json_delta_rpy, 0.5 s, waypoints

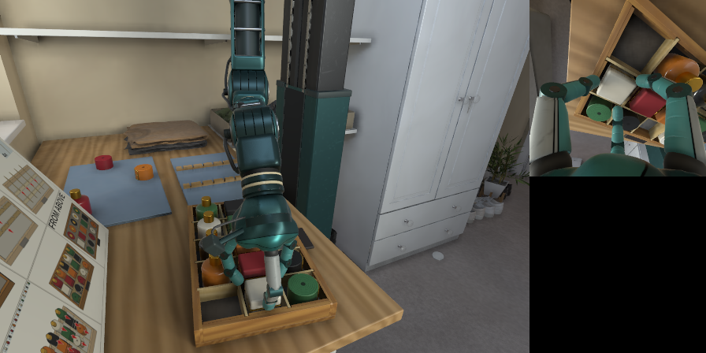R 222 431 819, 0 0 -100, -17 -99 0, 62, tips 0 -39 152, 34 20 152, -34 19 152. Base. Camera 382 768 1179, -39 -82 -42, -91 42 3

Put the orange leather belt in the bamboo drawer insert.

{"arm": {"position": {"x": 13.0, "y": -48.4, "z": 55.4}, "rotation": {"roll": -0.1, "pitch": 0.1, "yaw": -0.4}, "thumb": {"thumb_x": 0.0, "thumb_y": -0.6, "thumb_z": 1.0}, "index": {"index_x": 0.2, "index_y": 0.0, "index_z": -0.1}, "middle": {"middle_x": -0.2, "middle_y": 0.0, "middle_z": 0.0}}, "base": {"forward": 0.4, "left": 0.0, "turn_left": -0.1}}
